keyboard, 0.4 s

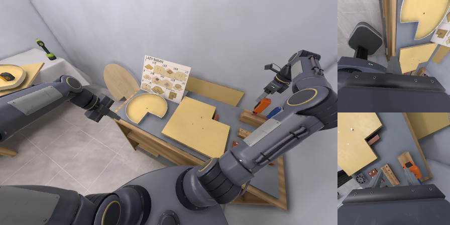R 535 458 466, -9 99 5, 81 5 58, 62. L -252 448 319, 41 91 11, 52 -33 79, 0. Base. Head -14 52. Camera 739, 0 79 62, 100 0 0

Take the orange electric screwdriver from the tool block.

R> d59 f9 w17 k2 q23 l5
